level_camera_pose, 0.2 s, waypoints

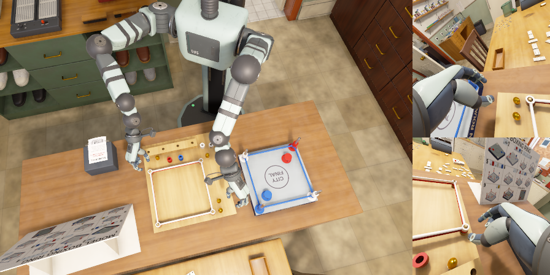R -268 1060 345, 37 90 -24, -54 0 -84, 20, tips 13 17 104, 13 62 105, 5 36 62, -8 34 56. L 91 1009 189, -18 95 -24, -78 0 62, 30, tips 12 -18 104, 20 -60 105, 5 -60 105, -8 -34 55. Base. Camera 1137, -1 92 40, 100 1 0
R433765336537590476446500416020t500500500i500500500m500500500r500500500 L523752297482595476422500562030t500500500i500500500m500500500r500500500 B500500500

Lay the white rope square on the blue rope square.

Ri500499500 L512760296482595473417500556030
